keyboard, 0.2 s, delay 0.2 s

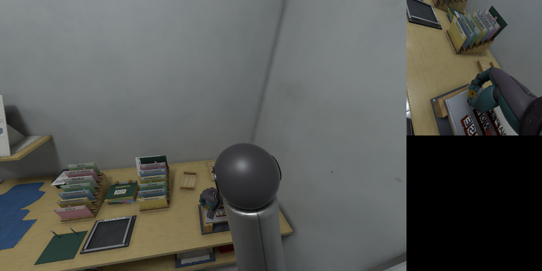R 19 675 387, -3 100 2, -72 -4 69, 17, tips 14 29 124, 24 60 125, 6 61 124, -10 41 57, -21 41 52. Base. Camera 785, 0 54 84, 100 0 0

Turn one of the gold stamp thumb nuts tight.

> f1 e14 x15 thumb 1 2 -1 ring 0 1 0
